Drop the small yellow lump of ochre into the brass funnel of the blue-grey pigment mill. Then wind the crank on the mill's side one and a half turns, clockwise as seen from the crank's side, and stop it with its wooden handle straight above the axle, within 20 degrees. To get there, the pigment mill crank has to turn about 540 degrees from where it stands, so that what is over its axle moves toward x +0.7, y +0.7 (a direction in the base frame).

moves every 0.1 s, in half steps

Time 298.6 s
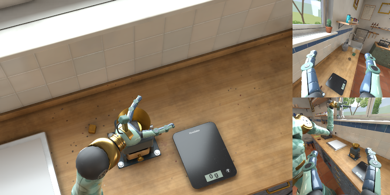C562 R604740302405507532532496595083t500451596i500549597e650771235 L510706349572507569570489429083t500550596i500451597e473764307

R499498497 L499498497
R499502497 L499502497
R500508496e498514503 L500508496e495508497
R500518496e496526507 L500518496e490516494
R499526497e496534507 L499526497e491524495
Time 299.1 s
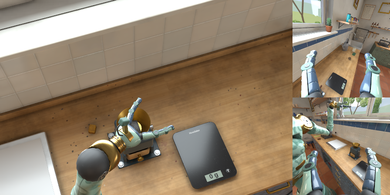C562 R604743301405507532532496595083t500450596i500549597e649774235 L510709349572507569570489429083t500550596i500451597e472766306

R501534498e497540505 L499534497e493534496
R501544498e495548504 L501542498e496542495
R499552497e495550501 L502550497e499550495
R500548496e497548501 L500548496e499548495
R500540496e498544503 L500540496e497540498
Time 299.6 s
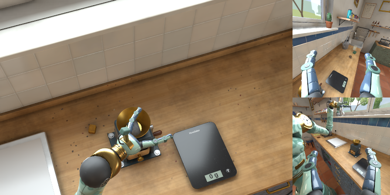C562 R604756301405507532532496595083t500450596i500549597e648787235 L510722349572507569570489429083t500550596i500451597e471778304

R499538497e499542506 L499538497e498538499
R499538497e500542504 L499538497e498540499
R501536498e500542504 L499536497e497538501
R501538498e500542504 L500538496e497538501
R499542497e499544502 L500542496e498542499
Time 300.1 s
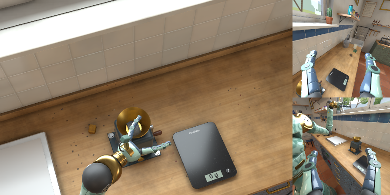C562 R604767302405507532532496595083t500450596i500549597e648798236 L510733349572507570570489429083t500550596i500451597e471789304

R500540496e498544503 L501540498e497540501
R500540496e500544504 L501538498e499540502
R499538497e500542504 L499538497e499538502
R501540498e500542504 L499540497e500540500
R501538498e501542503 L499538497e497538501
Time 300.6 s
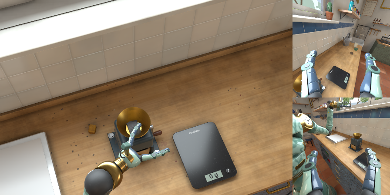C562 R604777302405507532532496595083t500450596i500549597e648811236 L510743349572507569570489429083t500550596i500451597e470801304

R499538497e501542503 L500538496e497538501
R499538497e501542503 L500538496e499540502
R499538497e501542503 L499538497e501540503
R500538496e500542504 L501538498e499538502
R500538496e501542503 L502538497e499538502
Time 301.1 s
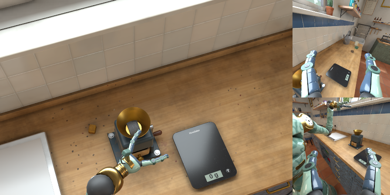C562 R604789302405507532532496595083t500450596i500549597e648822237 L510756349572507570570489429083t500550596i500451597e470812304

R499538497e500542504 L500538496e499538502
R501538498e500542504 L499536497e499538502
R501538498e501542503 L499536497e499538502
R499536497e502540504 L500536496e499538502
R500530496e503538507 L500530496e496532502
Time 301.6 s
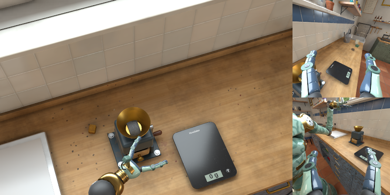C562 R604800302405507532532496595083t500450596i500549597e648834237 L510766349572507569570489429083t500550596i500451597e470823305

R500520496e504532509 L499522497e495522504
R499512497e502520508 L499512497e496514502
R499504497 L500502496
hold
hold
hold
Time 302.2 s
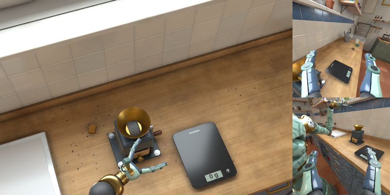C562 R604802301405507532532496595083t500450596i500549597e649838238 L510768349572507569570489429083t500550596i500451597e469826305

L491508504497498501500t500494500i500508500
L478520510493494503500t500488500i500512500
L460534520489488507500t500488500i500511500
L447546531482484510500t500493501i500504501
L439552536479482511500t500486501i500523500
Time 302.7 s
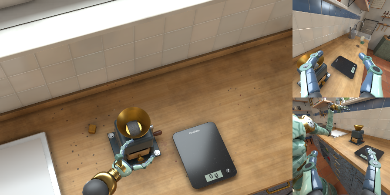C562 R604802301405507532532496595083t500450596i500549597e649838238 L502776354565517574576486436064t500537597i500462597e469828303

L435556538478480513500t500501500i500502500
L434556540478480513500t500503499
L435556538478480513500t500505499
L437558539478480513500i500496499
L437558539477480512500
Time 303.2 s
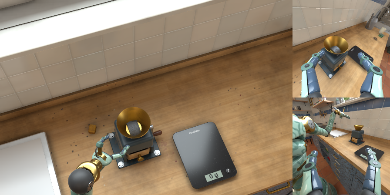C562 R604802301405507532532496595083t500450596i500549597e649838238 L483792366548539579588484455060t500536597i500465597e467829299

L437558539477480512500
L439558540478480513500
L441560541478480513500
L443562541479480511500
L447564543479480511500
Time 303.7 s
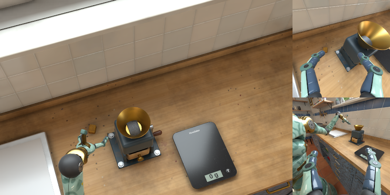C562 R604802302405507532532496595083t500450596i500549597e649838238 L466810377528560575596486475060t500536597i500465597e464825298

L451566543480480514500
L457570544478480513500e500472519
L466572545478480513500e505470526
L483572541479482511500e510474529
L497568536482482510500
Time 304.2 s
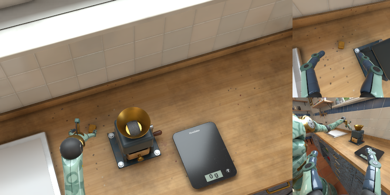C562 R604802302405507532532496595083t500450596i500549597e649838238 L455830390507577564600495495060t500536597i500465597e464817304

L511548525488486509500
L519530511491492507500
L517516503493496503500
L510506499497498501500
L505502499
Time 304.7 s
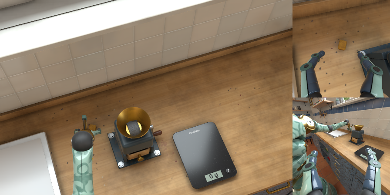C562 R604802302405507532532496595083t500450596i500549597e649838238 L458839394498582557600500503060t500536597i500465597e468817309

hold
hold
hold
hold
L501498494
L502496492
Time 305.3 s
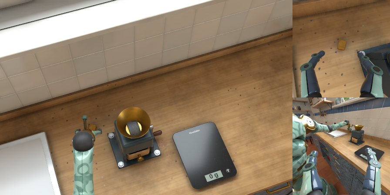C562 R604802302405507532532496595083t500450596i500549597e649838238 L458839394498582557600500503060t500536597i500465597e468818309

hold
hold
hold
L500506500500502500500t500490500i500509500
L499518506500506500500i500513500
L499538518500514500500t500497500i500503500
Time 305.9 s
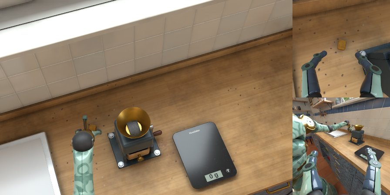C562 R604802301405507532532496595083t500450596i500549597e649838238 L458841395500582557600500501047t500529597i500471597e469818309

L499552525502518501500t500501500i500503500
L501554526502516501500
L502548520500512500500t500499499
L503534514t500497499
L502520508t500498499i500504499
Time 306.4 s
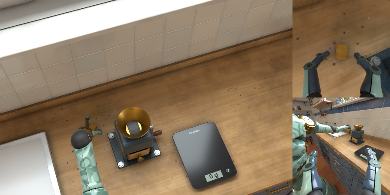C562 R604802302405507532532496595083t500450596i500549597e649838238 L458855402507582557599500489044t500528596i500474597e478819318

L502510504t500484497i500524493
L503504499t500498500i500499500
Li500494501
Lt500506501i500487502
Li500494500
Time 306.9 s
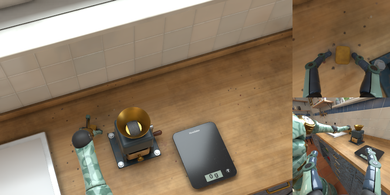C562 R604802301405507532532496595083t500450596i500549597e649838238 L458856403507582557599500489036t500524596i500478597e480818320

Li500498500
Lt500495500i500505500
hold
Lt500495500i500505500
Lt500495500i500505500
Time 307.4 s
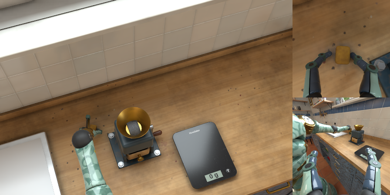C562 R604802302405507532532496595083t500450596i500549597e649838238 L458856403507582557599500489031t500521596i500479597e480818320

Lt500495500i500505500
Lt500495500i500505500
Lt500495500i500505500
Lt500499500i500502500
Lt500492497i500513496
Lt500485494i500523490
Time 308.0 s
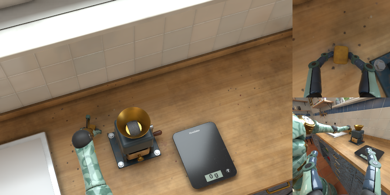C562 R604802302405507532532496595083t500450596i500549597e649838238 L458856403506582557599500489022t500516596i500483597e480818320

L500494496t500481491i500528485
L502482497
L503466495501502503500t500480491i500528486
L506440494500506504500
L511416493500510504500
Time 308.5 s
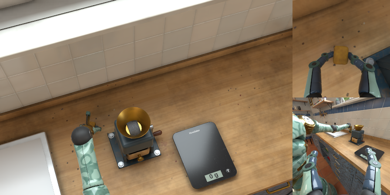C562 R604802302405507532532496595083t500450596i500549597e649838238 L459847403507582556599502486020t500515596i500484597e478817319

L518404490501514505500
L523402488500516507500
L526400488500518507500e503472511
L529400487500518507500
L531404486499516506500
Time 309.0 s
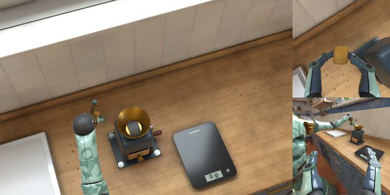C562 R604802302405507532532496595083t500450596i500549597e649838238 L466820400510583555595508471020t500515596i500484597e476809319

L535404484498516508500
L546410481499516509500
L555418477500516507500
L570438472500516507500
L582460467500518507500
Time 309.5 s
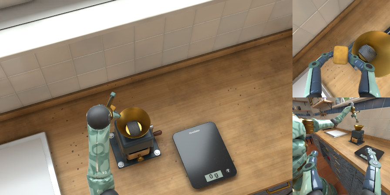C562 R604802302405507532532496595083t500450596i500549597e649838238 L481800395512584553589515456020t500515596i500484597e479802322

L582486467500516507500e510522506
L577506469499514506500
L557518478500510504500
L534522485499506502500
L514516492
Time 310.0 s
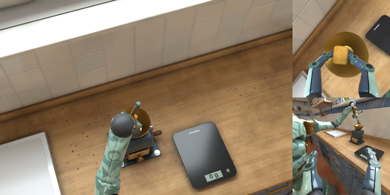C562 R604802301405507532532496595083t500450596i500549597e649838238 L497803389513585551583519448020t500515596i500484597e479808322

L503508495
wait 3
L501498498
Lt500483492i500526487
Lt500489497i500522491
Lt500504503i500503501
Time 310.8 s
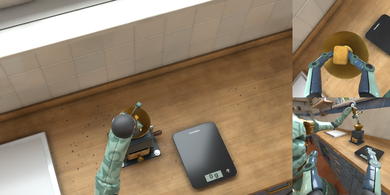C562 R604802302405507532532496595083t500450596i500549597e649838238 L497803389513585551583518448021t500515596i500484597e479809321

Lt500523503i500480503
Lt500530500i500470501
Lt500526498i500472499
Li500481496
Lt500507498
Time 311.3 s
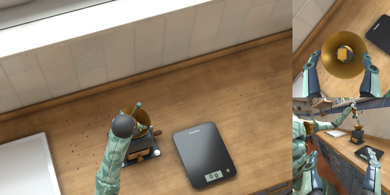C562 R604802301405507532532496595083t500450596i500549597e649838238 L497803389513585551583518448081t500547597i500456598e479809321

hold
hold
Lt500500499i500499500
Lt500499500
hold
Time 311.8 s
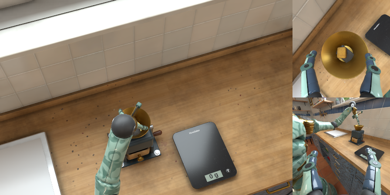C562 R604802301405507532532496595083t500450596i500549597e649838238 L497803389513585551583518448083t500550596i500450597e479809321

hold
hold
hold
hold
hold
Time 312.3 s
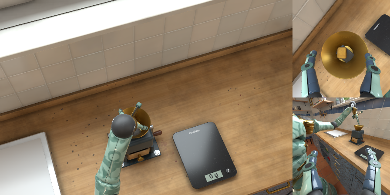C562 R604802301405507532532496595083t500450596i500549597e649838238 L497803389513585551583518448083t500550596i500451597e479809321

hold
hold
hold
hold
hold
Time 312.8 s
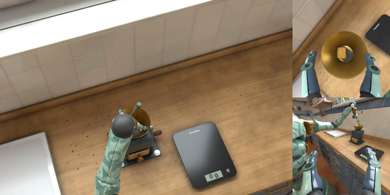C562 R604802301405507532532496595083t500450596i500549597e649838238 L497803389513585551583518448083t500550596i500451597e479809321

hold
hold
hold
hold
L509494501501500505500t500497500i500505500
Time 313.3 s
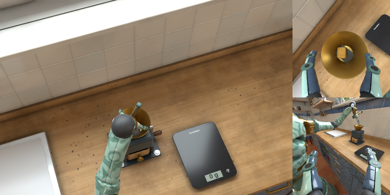C562 R604802301405507532532496595083t500450596i500549597e649838238 L497803389513585551583518448083t500550596i500451597e479809321

L519488507503500511500t500489497i500512496
L536484517503500518500t500488495i500512495
L551484528503502527500t500489493i500512491e547472530
L555490540504502533500t500490490i500511490e552462531
L553498548504500533500t500488492i500511492e560466529
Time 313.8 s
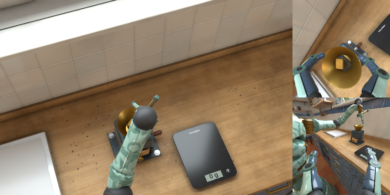C562 R604802302405507532532496595083t500450596i500549597e649838238 L507801396496585553577536447054t500534589i500469589e489803328

L550508548504500533500t500490495i500510496e564470526
L549520547506502534500t500492498i500510499e562480521
L540536542506502534500t500488499i500503499e555488517
L532552533506500534500t500487497i500506497e546498513
L522562522506500534500t500497499i500502499e534510509
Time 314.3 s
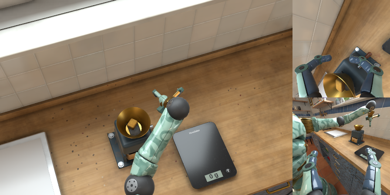C562 R605802301405507532532496595083t500450596i500549597e649838238 L518809409470577556561561449025t500516584i500480584e503798333

L517570515504502533500t500498499i500508498e531520507
L511574509504502533500t500496498i500512495e526522506
L509574505503500534500t500492496i500514493e528520503
L504576500503500534500t500502502i500498503e528520503
L503574499504502533500e530520501
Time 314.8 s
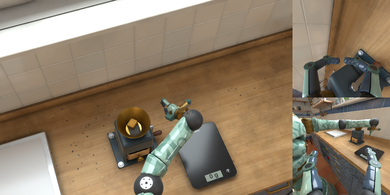C562 R605802301405507532532496595083t500450596i500549597e649838238 L521829413448562559538579451006t500510581i500493579e509804334

L501568498505502531500e533520499
L500560496504500528500e539520500
L500546496502500520500e538518499
L499530497502500513500e530516497
L498516496500500507500e522510499
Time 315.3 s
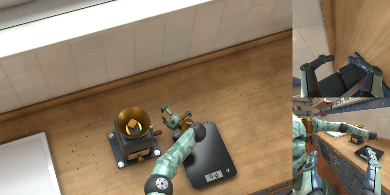C562 R605802301405507532532496595083t500450596i500549597e649838238 L522844413436547561518586453020t500515584i500485585e517808334

L498508496e514504499
hold
L500498496500500500500
hold
hold
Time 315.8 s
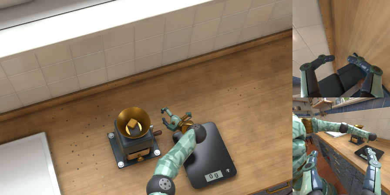C562 R605802301405507532532496595083t500450596i500549597e649838238 L522845413435546561517587453020t500515584i500485585e518808334

hold
hold
L496498495
L495498497
hold
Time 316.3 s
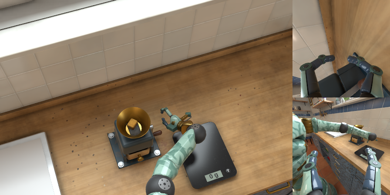C562 R605802301405507532532496595083t500450596i500549597e649838238 L521845413435546561517586453020t500515584i500485585e518808334

hold
hold
hold
L495508488t500494500i500505500
L492518479
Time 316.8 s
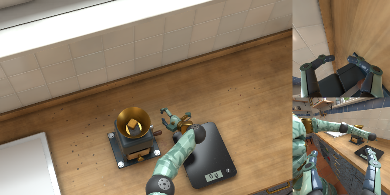C562 R605802301405507532532496595083t500450596i500549597e649838238 L521846412435546561517586453018t500514584i500486585e517809334

L489526472502500501500i500505500
L485528470t500497500i500505500
L480520472t500498500i500505500
L477510472t500498500i500505500
L475504476t500497500i500505500
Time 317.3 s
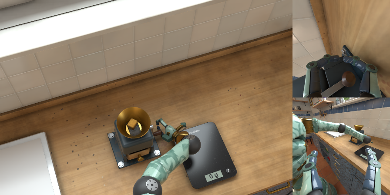C562 R605802301405507532532496595083t500450596i500549597e649838238 L517852405435545561517587453004t500508584i500493585e507810333

L477500480t500496500i500505500
L485498486t500496500
L491498492t500496500
Lt500499499i500503498
Lt500498498i500506497
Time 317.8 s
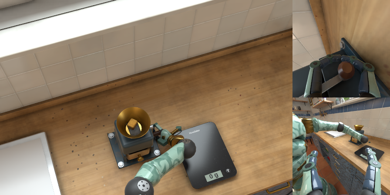C562 R604802301405507532532496595083t500450596i500549597e649838238 L513852403435545561517587453000t500504585i500496586e502809332

Li500506496
hold
Li500505497
hold
hold
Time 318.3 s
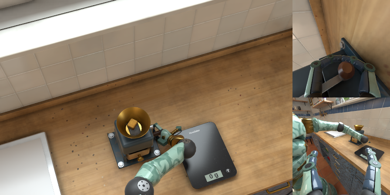C562 R604802301405507532532496595083t500450596i500549597e649838238 L513852403435545561517587453000t500505585i500498585e502809332

L501498498t500498498i500504497
hold
hold
Lt500498499
hold
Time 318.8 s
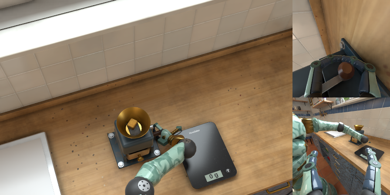C562 R604802301405507532532496595083t500450596i500549597e649838238 L513852403435545561517587453000t500505584i500498585e503809332

L500496493500498500500t500499499
L504496481i500503498
L510492467
L515484451
L520472442t500496497i500505496
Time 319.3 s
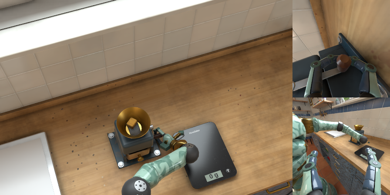C562 R604802302405507532532496595083t500450596i500549597e649838238 L516851396434545560517587453000t500507585i500498585e499808331

L520454442t500492494i500511491e484466500
L517444452t500489491i500514487e488452500
L511434465t500489492e496450500
L505426480i500515488e497448498
L498424496e495454497
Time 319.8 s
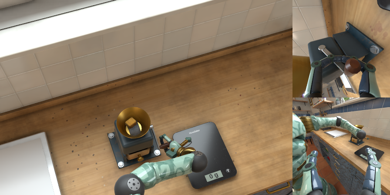C562 R604802301405507532532496595083t500450596i500549597e649838238 L519835386434545560517587454000t500505584i500499584e495796331

L490424513
L484428528498500499500
L479438543t500491493i500513489
L473454558t500496497i500506495
L468468565t500499499i500502498
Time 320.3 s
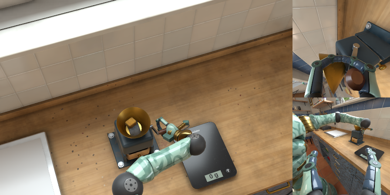C562 R605802301405507532532496595083t500450596i500549597e649838238 L515818395435546560517586453000t500505584i500499584e494789330

L469484568
L471502569
L472520567i500502498
L473538561
L478554552
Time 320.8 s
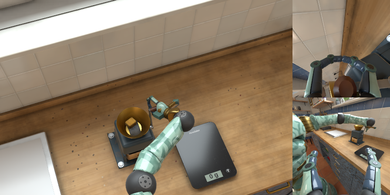C562 R605802301405507532532496595083t500450596i500549597e649838238 L508821414435546560518586453000t500506584i500498584e505792333

L484564539
L491572523
L497574505
L504574489
L511566474
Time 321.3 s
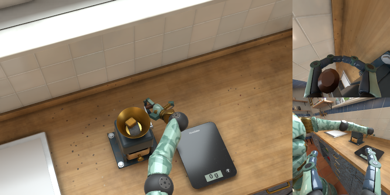C562 R605802301405507532532496595083t500450596i500549597e649838238 L506840420435546560518586453000t500506584i500498584e516806334

L517558459
L521546445
L523532434
L527516427
L529502424
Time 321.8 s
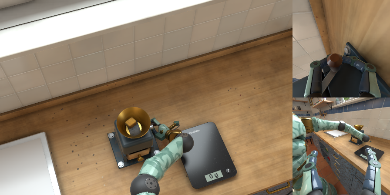C562 R604802302405507532532496595083t500450596i500549597e649838238 L512852405435546560517586453000t500506584i500497585e505805333

L529484424i500504498
L527470427t500497498i500506496
L523456437t500492494i500511492
L518446450t500488491i500514487
L511436465
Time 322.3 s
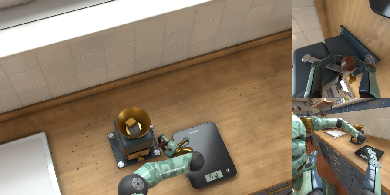C562 R604802301405507532532496595083t500450596i500549597e649838238 L519844388435546560517587453000t500505584i500499584e497799331

L505426480i500515487
L499422495
L491424511
L484430528
L479438543t500493495i500510492
